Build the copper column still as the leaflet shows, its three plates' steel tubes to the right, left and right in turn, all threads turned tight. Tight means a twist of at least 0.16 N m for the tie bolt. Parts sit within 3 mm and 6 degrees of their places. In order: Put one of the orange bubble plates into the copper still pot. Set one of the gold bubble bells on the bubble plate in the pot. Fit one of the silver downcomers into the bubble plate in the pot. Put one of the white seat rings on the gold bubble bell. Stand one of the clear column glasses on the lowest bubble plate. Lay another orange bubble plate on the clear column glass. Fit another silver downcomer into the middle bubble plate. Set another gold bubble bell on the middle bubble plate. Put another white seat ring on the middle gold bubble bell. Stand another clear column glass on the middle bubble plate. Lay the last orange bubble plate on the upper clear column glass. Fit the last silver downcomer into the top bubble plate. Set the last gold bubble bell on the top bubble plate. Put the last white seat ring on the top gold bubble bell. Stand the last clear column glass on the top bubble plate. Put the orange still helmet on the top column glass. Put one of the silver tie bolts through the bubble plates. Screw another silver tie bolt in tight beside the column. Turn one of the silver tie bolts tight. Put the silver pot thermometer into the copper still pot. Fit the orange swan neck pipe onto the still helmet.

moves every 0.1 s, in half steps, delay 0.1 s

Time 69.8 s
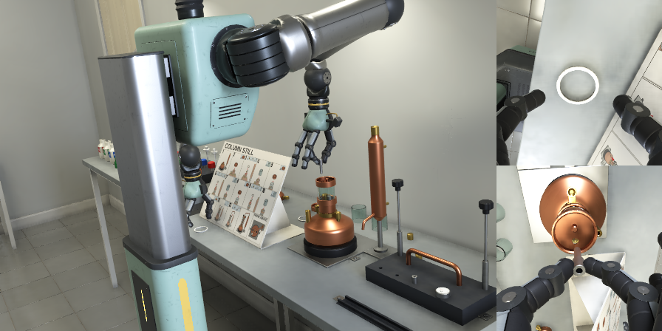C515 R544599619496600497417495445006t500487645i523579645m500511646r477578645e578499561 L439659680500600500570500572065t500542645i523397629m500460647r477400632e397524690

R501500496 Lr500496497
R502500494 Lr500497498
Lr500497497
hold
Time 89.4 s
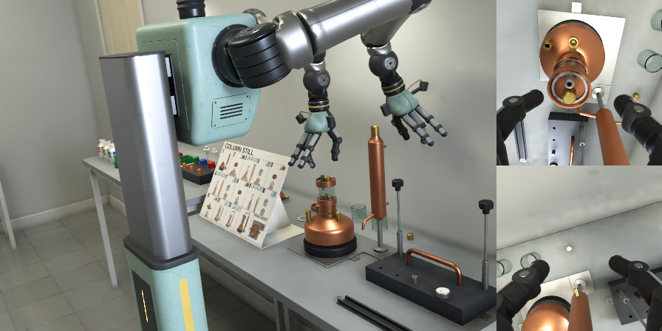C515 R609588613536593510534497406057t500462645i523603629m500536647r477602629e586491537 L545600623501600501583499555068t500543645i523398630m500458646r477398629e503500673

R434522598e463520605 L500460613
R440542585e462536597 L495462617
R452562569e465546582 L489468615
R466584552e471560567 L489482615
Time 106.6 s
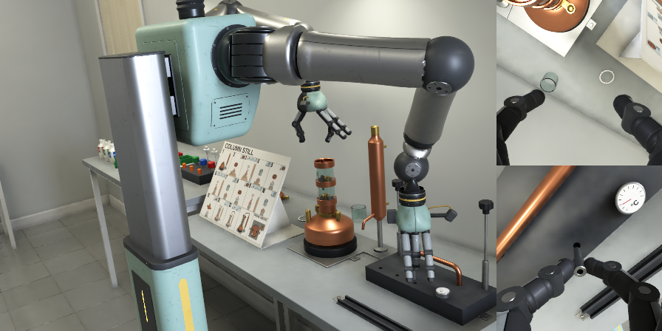C515 R585644533499600495484495401006t500487644i523590639m500511646r477591639e584526480 L543591650500600501410500543066t500543645i523400632m500459647r477398630e486490685

R465422539498512499500i500495503r500499500 L466566607500480500500
R454414551498520499500i500496502e517470533 L465578597500480500500
R452412562500526500500e521464548 L470592578500480500500
R453414567499530502500 L477604561500480500500r500498498e491558513
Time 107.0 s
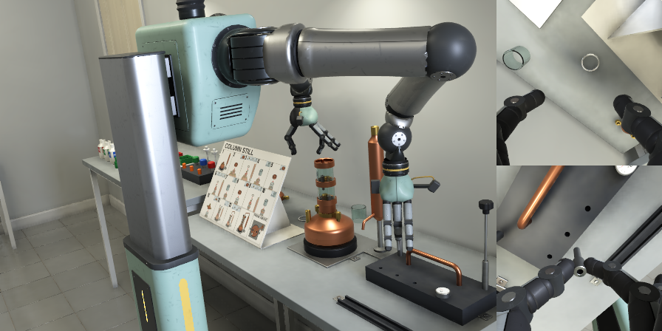C515 R577627543499600495472495404006t500487644i523583643m500511646r477583644e585521482 L536607672499600500404499528066t500543645i523400631m500459647r477399631e476500693

R455418573499534502500i500498501e525456579 L483614544501480498500e504566505
R455420576500534500500e522442586 L486620532501482498500e509568501
R457424580500534500500e515430598 L491620521501486498500e514580497
R456424586499536502500e506420607 L493620514501490498500e515592491
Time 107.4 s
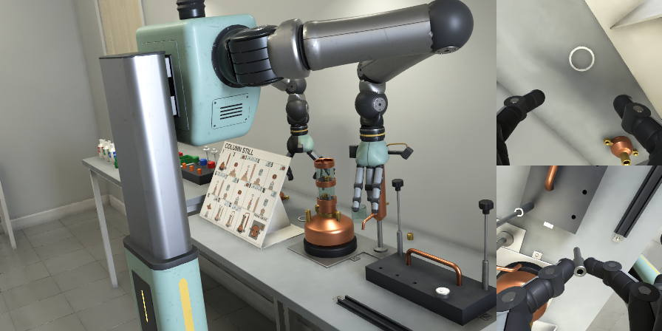C515 R568609560498600496450496414006t500487644i523581644m500511646r477583644e590510497 L532633681499600500401499515066t500543645i523400631m500459647r477399631e475514695

R456430589499536502500e496426600 L495604508
R457430594500536500500e490442599 L496588502
R460436593500534500500e480442597 L501560498
R462442595500532500500e474444595 L499538497
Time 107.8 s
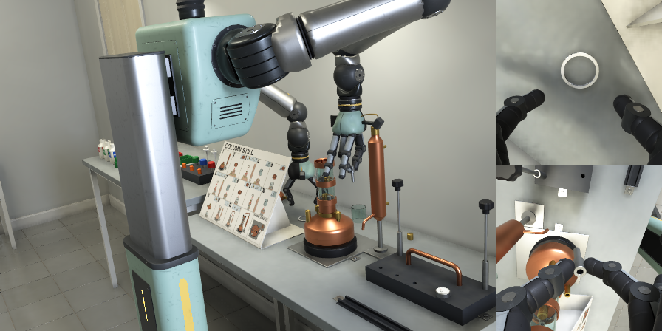C515 R559593580497600496428495430006t500487644i523580644m500511646r477583644e590494519 L532655683499600500401499512066t500543645i523400631m500459647r477399631e478530692

R462452597500526500500e472462594 L498518496
R462462602502520501500e470480593
R470480590502512501500
R478494574
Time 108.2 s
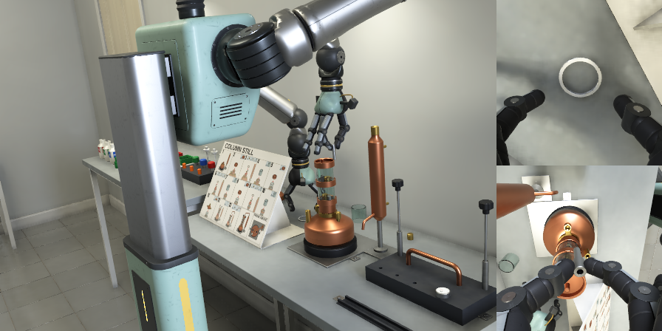C515 R551584603496600497417495444006t500487644i523580644m500511646r477583644e583485540 L532659683499600500401499512066t500543645i523400631m500459647r477399631e480534691

R486502551 L499498497
R491506532
R494506513
hold
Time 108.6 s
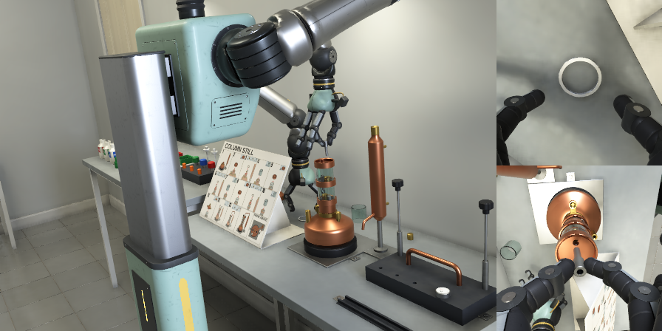C515 R548585613496600497417495445006t500487644i523580644m500511646r477583644e579486552 L532659683500600500401499512066t500543645i523400631m500459647r477399631e480534691

hold
R501498496
hold
hold
R501498496 L499498497
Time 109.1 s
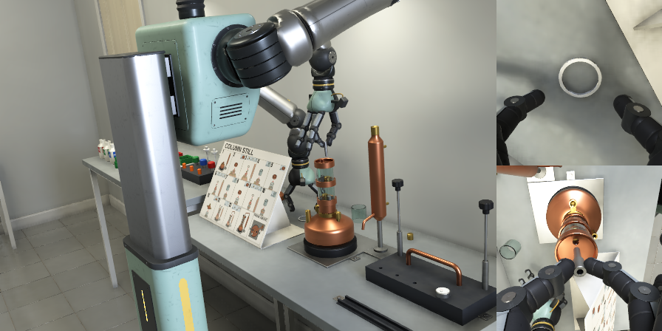C515 R548585613496600497417495445006t500487644i523580644m500511646r477583644e579486552 L532659683500600500401499512066t500543645i523400631m500459647r477399631e480534691

hold
L501496496
hold
hold
